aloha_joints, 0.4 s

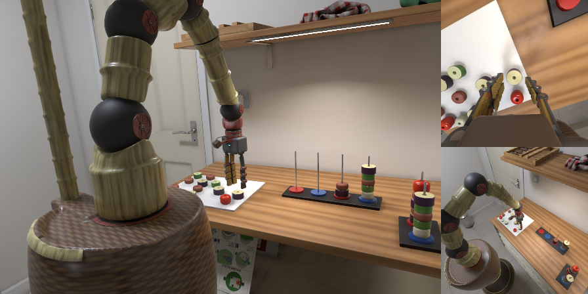R joints -12 19 38 92 -1 30 23, 556 110 75, 1 0 -100, -18 -98 0, 54. Torso joints 310. Base. Camera -320 -594 482, 73 65 -23, 65 -76 -8
[-0.207, 0.331, 0.662, 1.612, -0.010, 0.525, 0.399, 0.41, 0.310, 0.000, 0.000, 0.000]

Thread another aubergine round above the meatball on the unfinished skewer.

[-0.203, 0.361, 0.674, 1.597, -0.004, 0.502, 0.391, 0.41, 0.310, 0.000, 0.000, 0.000]
